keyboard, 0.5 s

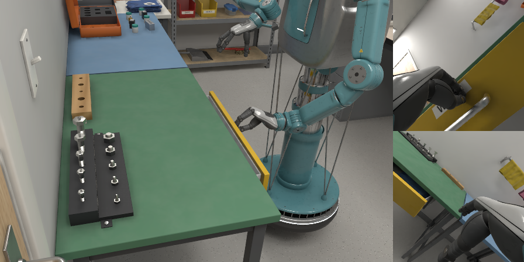R 169 529 1460, -23 97 -6, -94 -24 -25, 96, tips 15 -12 123, 21 106 124, 4 107 126. L 162 674 1099, -83 51 -23, 49 86 13, 0, tips 14 -41 124, 21 -50 125, 4 -50 124. Base. Camera 1430, 2 53 85, 100 -4 0

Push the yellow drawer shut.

R> x1 L> a21 s5 thumb 1 1 1 index 0 -1 0
